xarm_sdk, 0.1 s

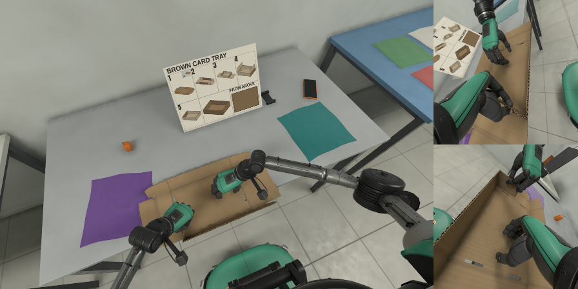R 426 16 817, 0 0 -100, 7 100 0, 46, tips 15 16 124, 21 77 125, 4 77 125, -12 78 122, -28 80 109. L 370 189 849, -1 1 -100, -57 82 1, 0, tips 6 -25 123, 22 -27 112, 6 -46 72, -10 -40 62, -21 -40 56. Base. Camera 201 110 1601, 49 -15 -86, -34 -94 -4
right.set_servo_cartesian([426.4, 15.6, 817.4, 180.0, 0.1, 175.9])
right.set_gripper_position(410)
right.move_thumb(15.0, 15.6, 124.4)
right.move_index(20.6, 76.9, 125.3)
right.move_middle(3.9, 76.7, 125.3)
right.move_ring(-12.3, 78.1, 121.8)
right.move_little(-27.7, 80.1, 108.9)
left.set_servo_cartesian([370.0, 189.5, 848.8, 179.2, -0.1, -145.4])
left.set_gripper_position(0)
left.move_thumb(6.0, -25.3, 122.6)
left.move_index(21.5, -27.1, 112.1)
left.move_middle(6.1, -46.3, 71.5)
left.move_ring(-9.8, -39.9, 61.9)
left.move_little(-21.0, -40.0, 55.8)
base.move(0.0, 0.0, 0.0)

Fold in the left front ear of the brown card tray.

right.set_servo_cartesian([425.4, 13.9, 809.2, 180.4, -0.2, 175.8])
right.set_gripper_position(389)
right.move_thumb(16.9, 19.4, 124.3)
right.move_index(21.0, 77.3, 125.7)
right.move_middle(3.9, 78.6, 126.3)
right.move_ring(-12.3, 78.3, 121.8)
right.move_little(-27.8, 80.3, 108.9)
left.set_servo_cartesian([372.3, 187.3, 849.8, 179.7, -0.3, -145.3])
left.move_thumb(20.0, -67.3, 104.6)
left.move_index(23.5, -15.1, 104.1)
left.move_middle(6.1, -46.3, 68.5)
left.move_ring(-9.8, -39.9, 58.9)
left.move_little(-21.0, -40.0, 53.8)
base.move(0.1, -0.1, 0.0)
